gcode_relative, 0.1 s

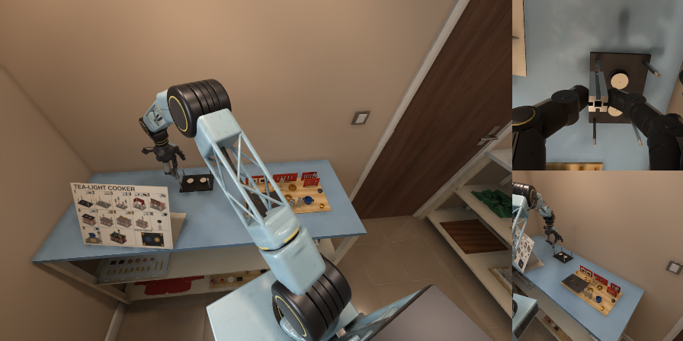R 849 212 1053, 2 -1 -100, 92 -39 2, 14, tips 0 -20 176, 30 96 176, 0 18 178, -30 95 176. Base. Camera 14 166 1758, 63 -33 -70, -46 -89 0

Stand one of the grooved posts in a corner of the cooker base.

G91 G1 X0.7 Y0.3 Z-0.8 A0.0 B0.0 C0.0 S0.4
